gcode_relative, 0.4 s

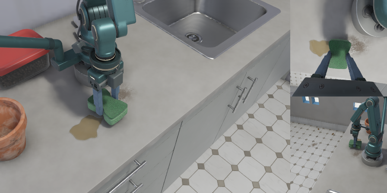R 148 -87 38, 0 1 -100, -9 100 1, 45. Camera 528 -381 600, -44 51 -74, 70 71 8

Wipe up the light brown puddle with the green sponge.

G91 G1 X0.2 Y-0.6 Z0.0 A0.0 B0.0 C0.0 S44.0
